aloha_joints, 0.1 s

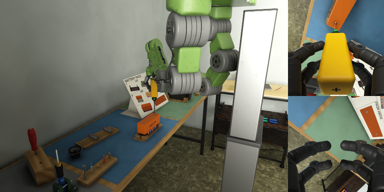R joints 40 -34 57 101 47 -130 47, 358 -433 215, 26 -22 -94, 72 -60 34, 14, tips 18 -15 131, 18 15 131, -18 14 130, -18 -15 130. L joints -50 6 57 56 55 -136 -53, 408 -211 259, 10 -20 -97, 91 42 1, 35, tips 19 25 146, 18 -26 146, -18 -25 145, -18 25 145. Torso joints 791. Base. Camera -148 871 599, 48 -82 -30, -87 -50 -2
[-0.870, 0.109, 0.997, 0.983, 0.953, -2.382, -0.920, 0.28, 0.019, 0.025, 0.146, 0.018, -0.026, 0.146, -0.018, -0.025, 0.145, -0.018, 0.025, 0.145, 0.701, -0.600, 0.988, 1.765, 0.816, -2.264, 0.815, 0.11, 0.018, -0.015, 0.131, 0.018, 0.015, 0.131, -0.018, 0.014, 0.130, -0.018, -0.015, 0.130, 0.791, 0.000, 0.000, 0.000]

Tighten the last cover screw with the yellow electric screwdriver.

[-0.870, 0.111, 0.984, 0.984, 0.943, -2.370, -0.929, 0.16, 0.017, -0.008, 0.131, 0.020, 0.024, 0.115, -0.016, 0.022, 0.117, -0.016, -0.022, 0.117, 0.700, -0.597, 0.989, 1.761, 0.816, -2.265, 0.816, 0.11, 0.018, -0.014, 0.131, 0.018, 0.015, 0.131, -0.018, 0.014, 0.130, -0.018, -0.014, 0.130, 0.790, 0.000, 0.000, 0.000]
